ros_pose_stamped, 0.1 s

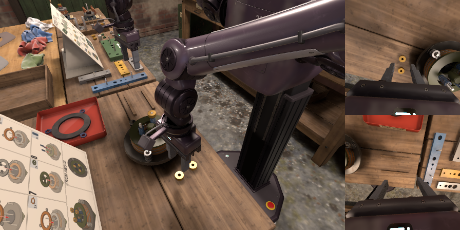R 408 -307 172, 0 1 -100, 18 -98 -1, 80. L 433 130 86, 0 0 -100, 22 -97 0, 43. Base. Camera 574 424 537, -30 -68 -66, -90 44 -5
right_pose: {position: {x: 0.4084, y: -0.3067, z: 0.1723}, orientation: {x: -0.996, y: -0.090, z: 0.000, w: 0.003}}
right_gripper: {position: 0.0802}
left_pose: {position: {x: 0.4332, y: 0.1295, z: 0.0860}, orientation: {x: 0.994, y: 0.112, z: -0.001, w: 0.002}}
left_gripper: {position: 0.0432}
base: {forward: 0.0000, left: 0.0000, turn_left: 0.000}

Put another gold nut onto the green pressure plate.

right_pose: {position: {x: 0.4084, y: -0.3071, z: 0.1721}, orientation: {x: -0.996, y: -0.090, z: 0.000, w: 0.003}}
left_pose: {position: {x: 0.4336, y: 0.1293, z: 0.0533}, orientation: {x: 0.984, y: 0.177, z: -0.001, w: 0.002}}
